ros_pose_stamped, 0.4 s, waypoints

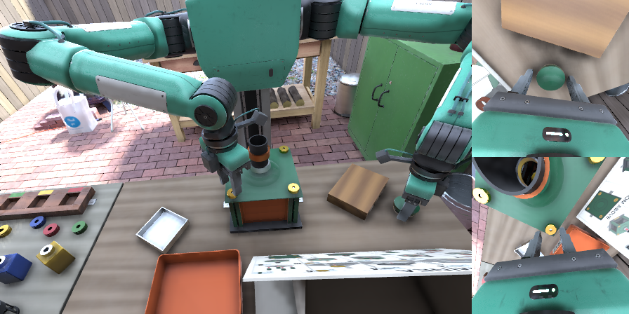R 547 -68 992, 0 0 -100, 78 63 0, 38. L 540 374 850, 0 0 -100, -79 61 1, 72. Base. Camera 912 -6 1392, -75 -8 -65, 0 99 -12
right_pose: {position: {x: 0.5471, y: -0.0676, z: 0.9922}, orientation: {x: 0.431, y: 0.902, z: 0.002, w: 0.001}}
right_gripper: {position: 0.0376}
left_pose: {position: {x: 0.5399, y: 0.3740, z: 0.8497}, orientation: {x: 0.440, y: -0.898, z: -0.002, w: 0.002}}
left_gripper: {position: 0.0722}
base: {forward: 0.0000, left: 0.0000, turn_left: 0.000}

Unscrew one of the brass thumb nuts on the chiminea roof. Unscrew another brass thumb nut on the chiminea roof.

right_pose: {position: {x: 0.5470, y: -0.0676, z: 0.9922}, orientation: {x: 0.431, y: 0.902, z: 0.002, w: 0.001}}
left_pose: {position: {x: 0.5367, y: 0.3660, z: 0.8864}, orientation: {x: 0.417, y: -0.909, z: -0.003, w: 0.006}}
base: {forward: 0.0001, left: -0.0001, turn_left: 0.000}
